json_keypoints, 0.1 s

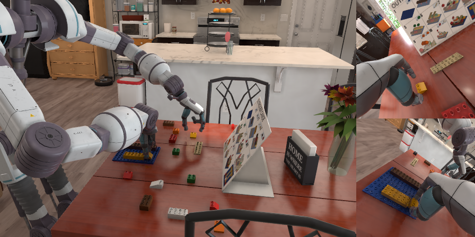R 456 161 818, -1 0 -100, -11 99 0, 13, tips 23 35 153, 23 81 154, 9 55 79. L 596 471 826, -1 -1 -100, -99 -11 1, 37, tips 21 -18 153, 22 -97 155, 9 -54 93. Base. Camera 906 -961 1452, -25 90 -36, 96 27 1
{"right": {"points": [457.2, 161.1, 937.7, 458.3, 145.2, 817.7, 454.6, 177.7, 817.8], "thumb": [22.6, 35.0, 152.6], "index": [23.1, 80.6, 154.3], "middle": [8.8, 55.5, 78.7]}, "left": {"points": [596.7, 472.1, 946.2, 567.6, 467.6, 826.5, 624.2, 473.7, 826.0], "thumb": [21.4, -18.3, 153.2], "index": [21.6, -96.8, 154.7], "middle": [8.9, -54.5, 93.2]}, "base": [0.0, 0.0, 0.000]}

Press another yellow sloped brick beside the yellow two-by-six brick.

{"right": {"points": [457.4, 160.5, 937.3, 457.9, 151.3, 817.3, 455.6, 171.2, 817.4], "thumb": [24.8, 57.1, 146.1], "index": [26.2, 58.8, 147.3], "middle": [8.8, 55.5, 78.6]}, "left": {"points": [595.0, 469.1, 945.2, 566.3, 466.0, 825.3, 622.8, 472.2, 825.1], "thumb": [21.5, -18.5, 153.3], "index": [21.5, -96.9, 154.7], "middle": [8.9, -54.5, 93.3]}, "base": [0.0, 0.1, 0.000]}
